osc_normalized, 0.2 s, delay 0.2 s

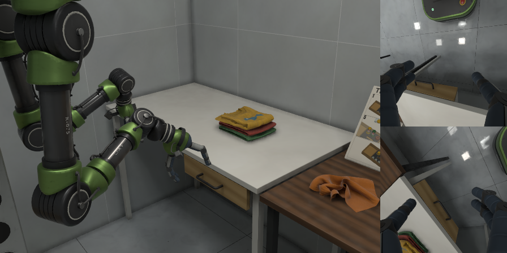R 458 -157 877, 36 -11 -93, -81 46 -36, 96, tips 0 -57 145, 12 56 147, -12 56 146. L 437 178 879, 1 -35 -93, 19 92 -35, 99, tips 0 59 146, 12 -58 147, -12 -58 147. Base. Camera -182 -1034 1479, 55 74 -38, 79 -61 -5

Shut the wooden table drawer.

[-0.002, -0.002, 0.001, 0.000, 0.000, 0.000, -0.58, 0.000, 0.000, 0.000, 0.000, 0.000, 0.000, 0.000, 0.000, 0.000, 0.000, -0.003, -0.001, 0.000, 0.000, 0.000, -0.60, 0.000, 0.000, 0.000, 0.000, 0.000, 0.000, 0.000, 0.000, 0.000, 0.000, 0.000, 0.000]
